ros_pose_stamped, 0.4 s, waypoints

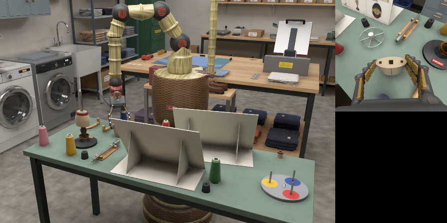R 388 -255 72, 54 36 -77, 55 -84 -1, 88. Base. Camera 1934 559 805, -89 -30 -35, -32 95 1
pose: {position: {x: 0.3875, y: -0.2554, z: 0.0721}, orientation: {x: -0.901, y: -0.266, z: -0.327, w: 0.102}}
gripper: {position: 0.0884}
base: {forward: 0.0000, left: 0.0000, turn_left: 0.000}

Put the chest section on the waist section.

pose: {position: {x: 0.3925, y: -0.2579, z: 0.2259}, orientation: {x: -0.901, y: -0.266, z: -0.327, w: 0.101}}
gripper: {position: 0.0776}
base: {forward: 0.0001, left: 0.0001, turn_left: 0.000}
